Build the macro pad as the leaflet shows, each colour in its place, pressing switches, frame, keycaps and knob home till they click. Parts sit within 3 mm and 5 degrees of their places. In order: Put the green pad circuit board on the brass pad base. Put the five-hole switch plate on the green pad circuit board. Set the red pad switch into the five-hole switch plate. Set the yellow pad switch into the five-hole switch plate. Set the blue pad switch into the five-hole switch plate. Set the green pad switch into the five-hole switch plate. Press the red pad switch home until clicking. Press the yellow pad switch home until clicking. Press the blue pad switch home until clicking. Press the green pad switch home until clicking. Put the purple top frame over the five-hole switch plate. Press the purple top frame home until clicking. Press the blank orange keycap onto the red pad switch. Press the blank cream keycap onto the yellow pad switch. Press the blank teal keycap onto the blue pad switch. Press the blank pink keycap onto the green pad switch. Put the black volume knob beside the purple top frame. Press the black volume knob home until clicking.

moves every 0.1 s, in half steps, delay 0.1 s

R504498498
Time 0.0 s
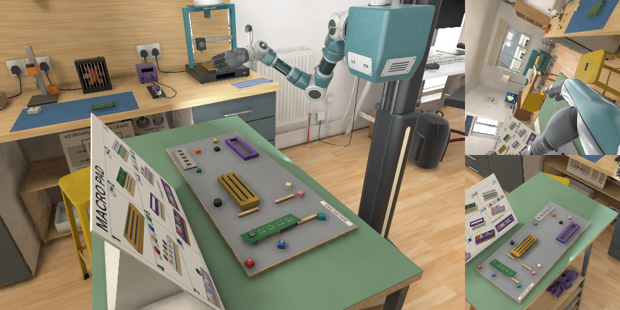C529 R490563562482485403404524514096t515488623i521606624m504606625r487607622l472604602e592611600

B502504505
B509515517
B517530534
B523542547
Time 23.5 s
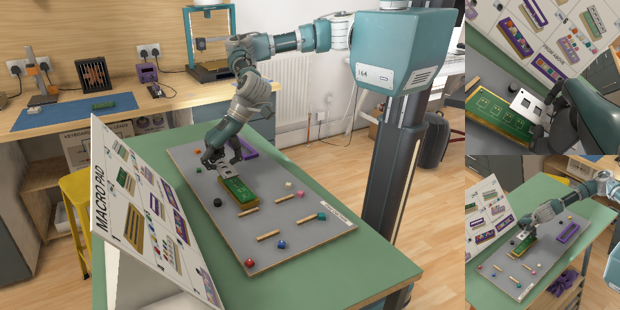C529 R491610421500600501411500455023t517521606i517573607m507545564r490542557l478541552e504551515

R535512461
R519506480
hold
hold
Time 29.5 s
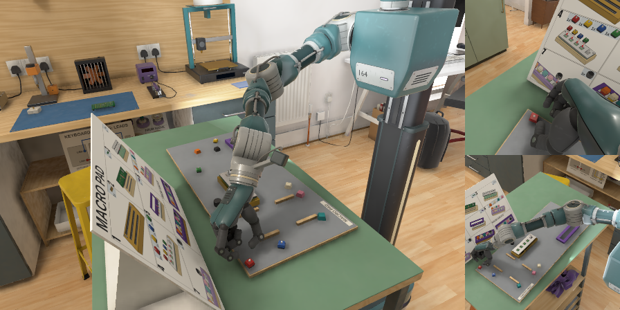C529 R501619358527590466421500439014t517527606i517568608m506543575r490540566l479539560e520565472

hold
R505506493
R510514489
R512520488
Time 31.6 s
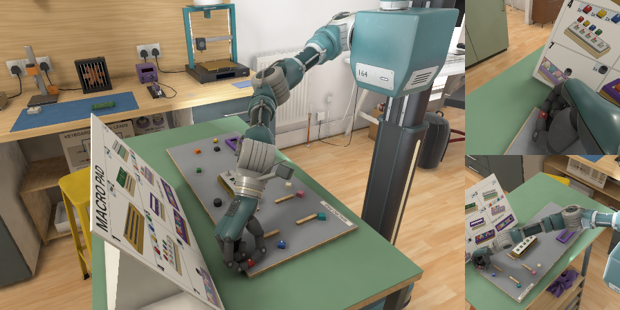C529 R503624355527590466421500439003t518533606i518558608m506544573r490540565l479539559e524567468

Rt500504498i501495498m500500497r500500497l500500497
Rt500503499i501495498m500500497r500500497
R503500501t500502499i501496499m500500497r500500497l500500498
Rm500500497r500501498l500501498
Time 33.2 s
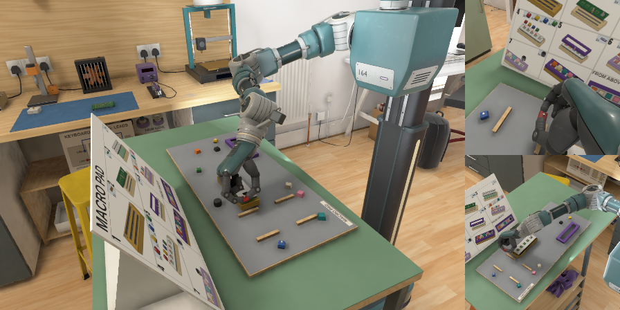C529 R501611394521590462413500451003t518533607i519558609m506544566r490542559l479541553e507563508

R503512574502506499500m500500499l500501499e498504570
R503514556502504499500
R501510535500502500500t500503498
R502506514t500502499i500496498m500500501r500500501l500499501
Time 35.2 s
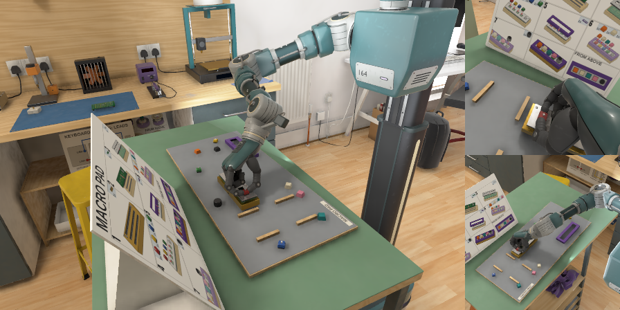C529 R502618405515593467411498454003t518533607i518558608m507543568r490541560l479540554e508566515

hold
hold
R502500499t500501499i501498499
Rt499500500i500499500
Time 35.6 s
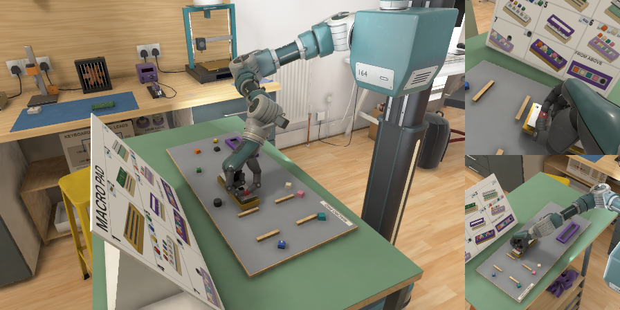C529 R502618405515593467411498454003t518533607i518558609m507543568r490541560l479540554e508566515

R502498499t500499500i500501500
Rt500498500i500502500
Rt500497501i500503500
Rt500497500i499503500
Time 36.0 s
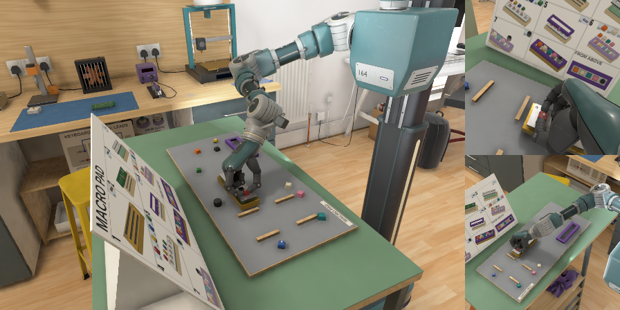C529 R502618405515593467411498454006t518531607i518560609m506543568r490541560l479540554e508566515

Rt500497500i499505500m500500502r500500502l500500502
R503494501i499503499
R502476504500498500500t499497500i499505499m500500504r500500502l500499502
R498462514503496501500m500500504r500500502l500499503
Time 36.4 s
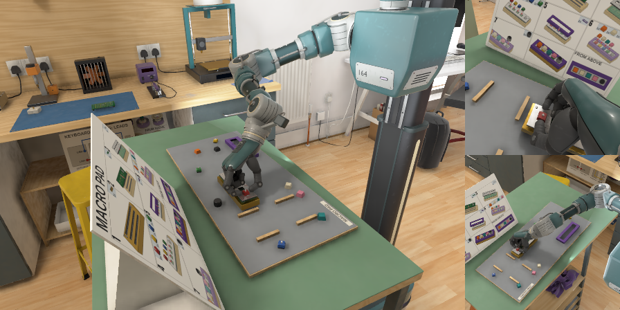C529 R502616405515593467411498454011t518528607i517565608m506543570r490541562l479540556e507565516

R489470545505488502500e491464546
R478488579509480505500i500501500m500500502r500500502e495462578
R473496600510474506500l500500501e502462597
R474500602512472506500r500500502
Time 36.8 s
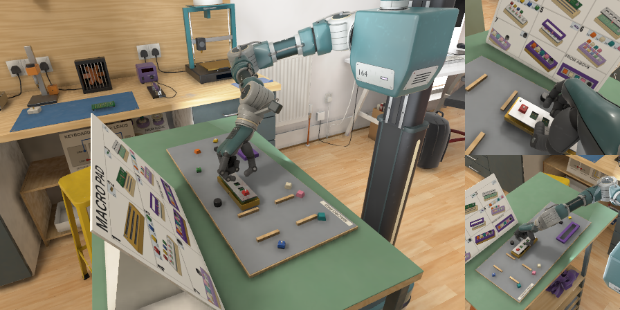C529 R498612420516595474418498443014t517526607i517568608m506543574r490541564l478539559e507558530

R474500599512474506500r500499501
R474500597510474506500r500499501
R473500600510474506500
R474500602511472508500e529466579
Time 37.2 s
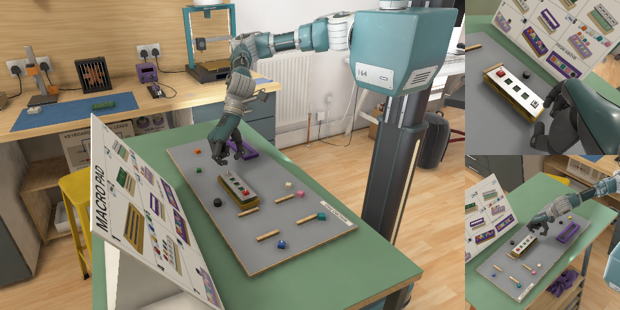C529 R492612441515597483431499428015t517526607i517568608m506543574r490540566l478539559e511552549

R475502601509472509500e533470573
R474502599509474509500e537474571
R474502599509474509500
R474500599509472509500
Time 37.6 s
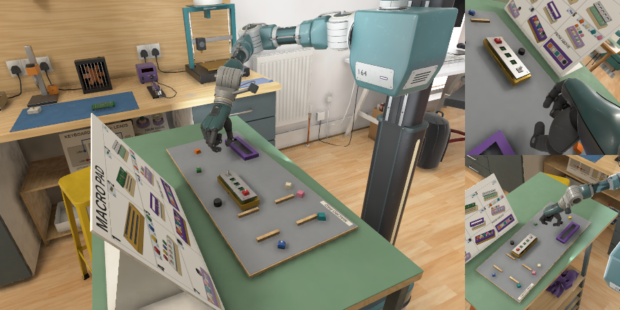C529 R485613463511599492446499416015t517526607i517568608m506543574r490540566l478539559e518546564

R474502599507472510500
R476504598507474510500
R479510590507474510500
R480516578507474510500
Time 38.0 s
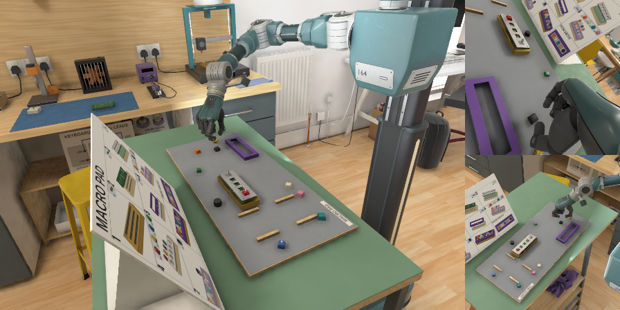C529 R479614484505600498463500407015t517526607i517568608m506543574r490540566l478539559e527545575

R486520558504478509500
R491518540503482507500
R497510521
hold
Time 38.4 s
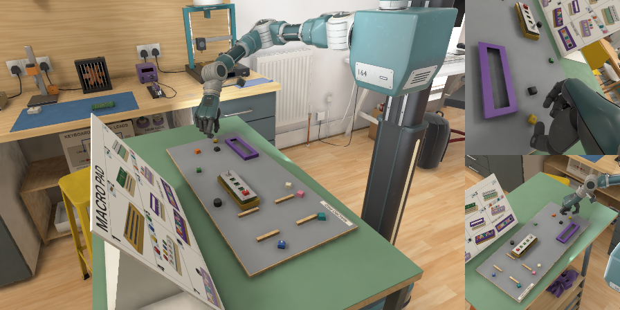C529 R476617494500600500475500403015t517526607i517568608m506543574r490540566l478539559e530545578

hold
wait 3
R503498496
hold
hold
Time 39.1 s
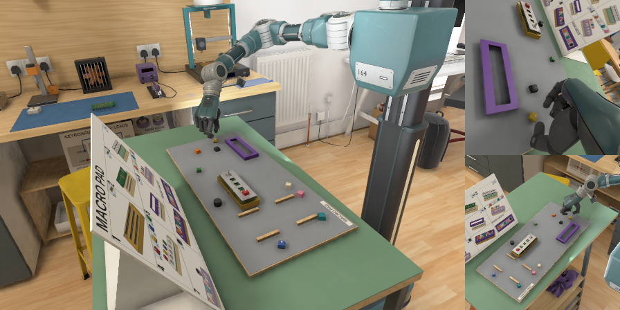C529 R477617493500600500475500403015t517526607i517568608m506543574r490540566l478539559e530545578

hold
R505516497
R507530497
R505534497
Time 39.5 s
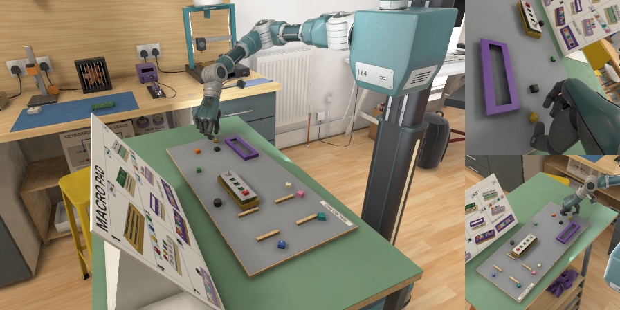C529 R477621493500600500475501403015t517526607i517568608m506543574r490540566l478539559e529546577

R504526498
R504514500
hold
hold
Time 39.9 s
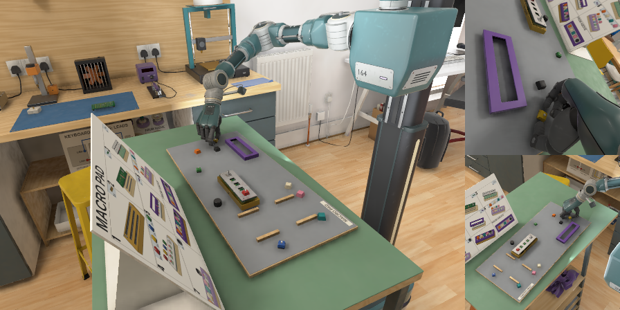C529 R477624493500600500475500403015t517526607i517568608m506543574r490540566l478539559e529547577

Rt500503500i500497500
Rt500505500i500495500
Ri500495500
Ri501495500
Rt500502500i501495500
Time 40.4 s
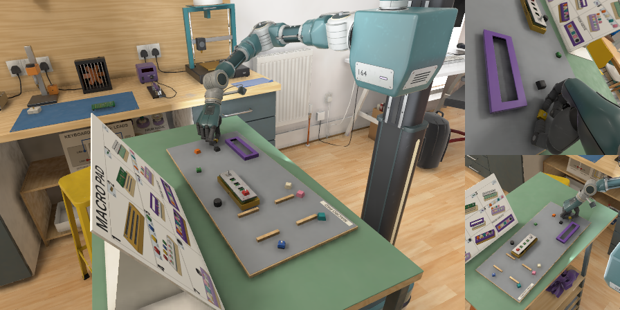C529 R477624493500600500475500403008t517530607i518563608m506543574r490540566l478539559e529547577

Ri501495500
Rt500503500i500495500
Rt500500499i500499499
Rt500501498i500498498m500500499r500500499
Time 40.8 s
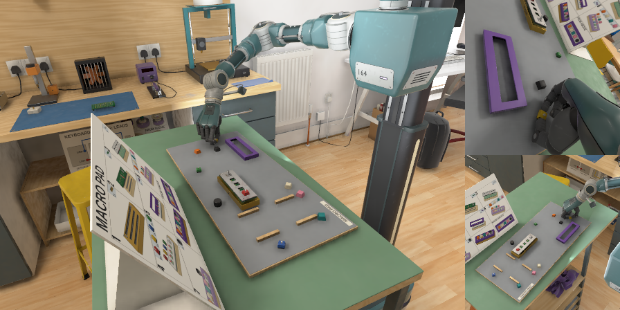C529 R477624493500600500475500403004t517532607i518558609m507543574r490540566l478539559e529547577

R502500499t501503498i501497498m500500497r500500497l501500497
hold
Ri500496499m500500497r500500497
Rm500500497r500500497l500500498
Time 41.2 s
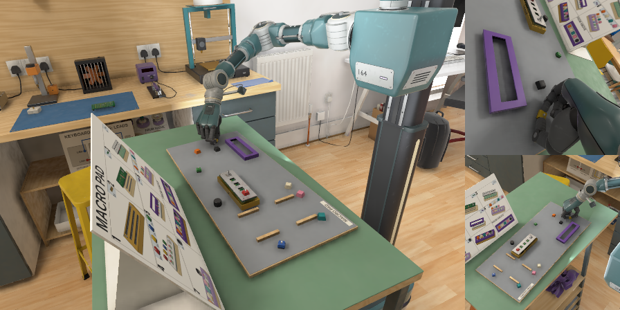C529 R477624493500600500475500403003t518533606i519558608m507543571r490540563l479539557e529547577

Rt500502499m500500497l500500498
Ri501496498m500500497r500500497l500501498
R504498498
R504478498m500500497r499501498l500501498
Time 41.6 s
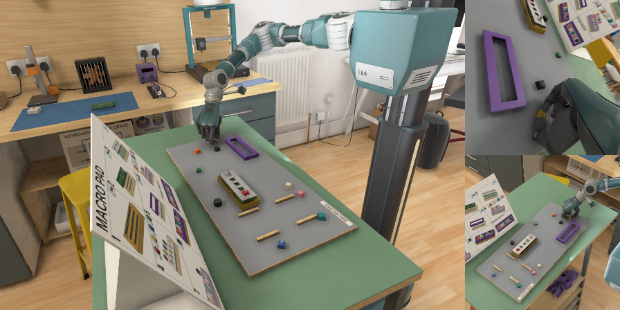C529 R477624493500600500475500403002t518533606i518558608m507543567r491540559l479540554e529547577

R504456494
R509440469500508500500e498482501
R518442440500518500500m500501499r500501499l500501499e485482487
R526462412500526500500e471490472
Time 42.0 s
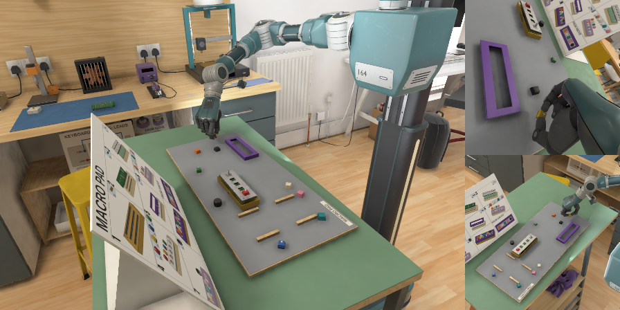C529 R478615489500600500471500404002t518533606i519558608m507543565r490541558l478540553e528544576

R530486397500530500500
R530494388500532500500
R530496388498534501500
R531496390498536501500
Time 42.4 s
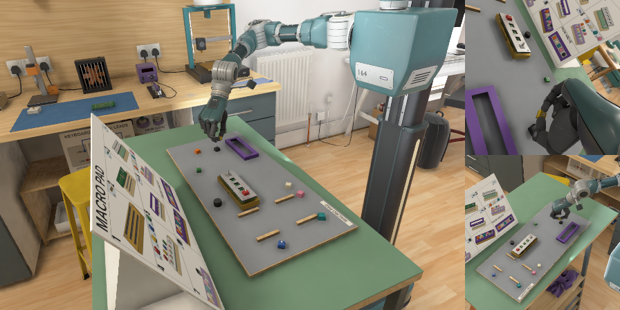C529 R484612468501600501451501413003t518533606i519558608m507544564r490542557l478541552e518546563

R531494390498536501500e448514407
R531494390498534501500
R531496390501534502500
R530498392500534500500
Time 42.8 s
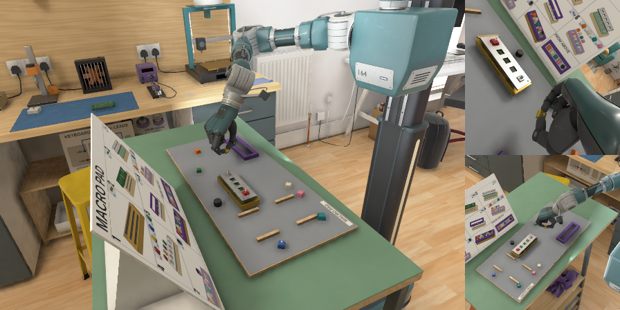C529 R490611445500600500431501428003t518533606i519558608m507544564r490542557l478541552e508550541

R528498393498532501500
R528502402498530501500e486516380
R526508412501528502500e494512392
R522510430501524502500e502514408
